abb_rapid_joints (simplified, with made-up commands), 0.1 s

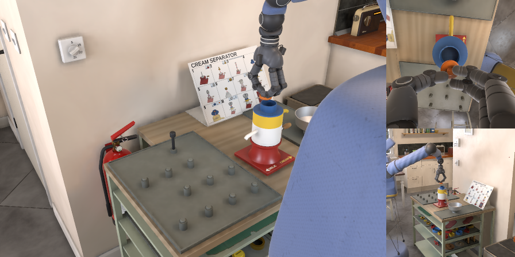R joints 125 34 -117 114 -72 23 -26, 693 -156 294, 0 1 -100, -97 -23 -1, 4, tips 0 -16 159, 15 13 161, -15 9 159. Torso joints 663. Base. Camera -289 521 849, 80 -33 -51, -39 -92 -3
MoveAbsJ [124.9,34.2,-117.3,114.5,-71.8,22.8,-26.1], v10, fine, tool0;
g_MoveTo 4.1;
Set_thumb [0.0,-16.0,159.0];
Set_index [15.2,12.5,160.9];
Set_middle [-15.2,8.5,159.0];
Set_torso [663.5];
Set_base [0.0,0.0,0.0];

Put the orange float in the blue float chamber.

MoveAbsJ [124.6,35.2,-118.6,113.8,-72.0,22.2,-26.8], v200, fine, tool0;
g_MoveTo 0.0;
Set_thumb [0.0,-13.8,158.0];
Set_index [15.2,9.3,159.8];
Set_middle [-15.2,8.4,158.7];
